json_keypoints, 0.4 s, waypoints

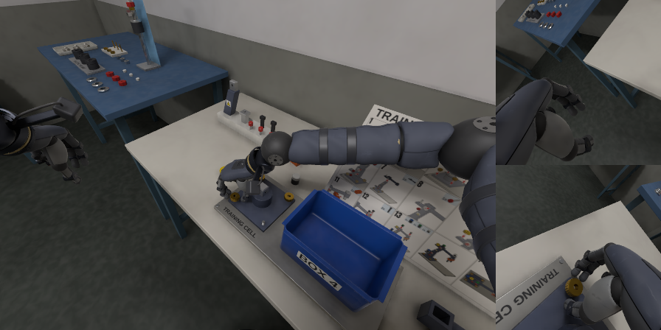R 496 53 41, 0 -1 -100, 34 94 -1, 35, tips 15 22 124, 24 72 125, 6 71 125, -10 40 66, -21 39 60. L 430 379 203, 0 0 -100, -91 -42 0, 38, tips 15 -20 124, 24 -73 125, 6 -73 125, -10 -40 66, -22 -39 60. Base. Head 2 44. Camera 132 3 521, 72 3 -70, 4 -100 0
{"right": {"points": [496.0, 54.3, 161.3, 486.7, 27.2, 41.6, 505.2, 78.9, 41.0], "thumb": [14.6, 21.7, 124.5], "index": [23.8, 71.7, 125.2], "middle": [6.2, 71.5, 125.1], "ring": [-10.0, 40.5, 65.8], "little": [-21.4, 38.9, 59.6]}, "left": {"points": [429.4, 379.3, 322.8, 403.8, 367.1, 202.7, 456.3, 391.5, 202.9], "thumb": [15.3, -20.2, 124.0], "index": [23.9, -73.1, 125.4], "middle": [6.2, -73.0, 124.9], "ring": [-9.9, -40.1, 65.7], "little": [-21.5, -38.8, 60.0]}, "base": [0.0, 0.0, 0.000], "head": [0.037, 0.773]}

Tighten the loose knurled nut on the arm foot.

{"right": {"points": [496.2, 54.9, 161.6, 502.8, 27.4, 41.7, 490.2, 81.0, 41.4], "thumb": [14.5, 20.9, 124.5], "index": [23.7, 71.9, 125.2], "ring": [-10.0, 40.4, 65.0], "little": [-20.9, 39.0, 59.5]}, "left": {"points": [429.7, 379.1, 322.9, 403.9, 366.8, 202.8, 456.6, 391.3, 203.1], "thumb": [15.2, -20.3, 124.0], "index": [23.8, -72.4, 125.4], "middle": [6.2, -73.9, 124.9], "ring": [-9.9, -40.0, 65.8], "little": [-21.1, -38.8, 59.5]}}
